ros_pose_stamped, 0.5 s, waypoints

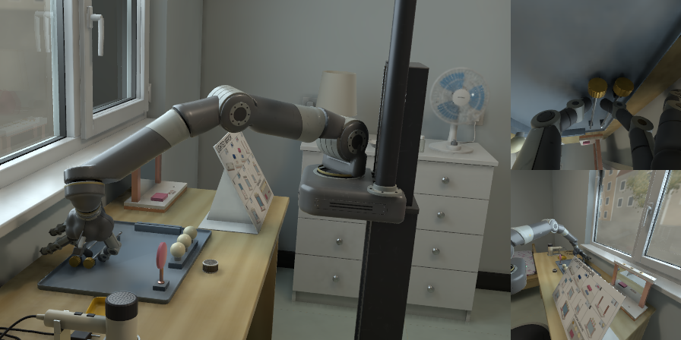R 672 315 31, 14 -53 -84, 99 4 13, 14, tips 0 -19 176, 30 122 160, 0 17 178, -30 123 158. Base. Camera 86 1724 653, 12 -96 -25, -99 -14 5
pose: {position: {x: 0.6721, y: 0.3146, z: 0.0308}, orientation: {x: 0.676, y: 0.679, z: -0.146, w: 0.245}}
gripper: {position: 0.0136}
thumb: {thumb_x: 0.0000, thumb_y: -0.0195, thumb_z: 0.1757}
index: {index_x: 0.0303, index_y: 0.1215, index_z: 0.1598}
middle: {middle_x: 0.0000, middle_y: 0.0175, middle_z: 0.1781}
ring: {ring_x: -0.0303, ring_y: 0.1231, ring_z: 0.1585}
base: {forward: 0.0000, left: 0.0000, turn_left: 0.000}

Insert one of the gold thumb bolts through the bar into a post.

pose: {position: {x: 0.6723, y: 0.3148, z: 0.0304}, orientation: {x: 0.677, y: 0.678, z: -0.142, w: 0.248}}
gripper: {position: 0.0000}
thumb: {thumb_x: 0.0000, thumb_y: -0.0112, thumb_z: 0.1757}
index: {index_x: 0.0303, index_y: 0.1253, index_z: 0.1562}
middle: {middle_x: 0.0000, middle_y: 0.0088, middle_z: 0.1782}
ring: {ring_x: -0.0303, ring_y: 0.1250, ring_z: 0.1564}
base: {forward: 0.0001, left: 0.0000, turn_left: 0.000}
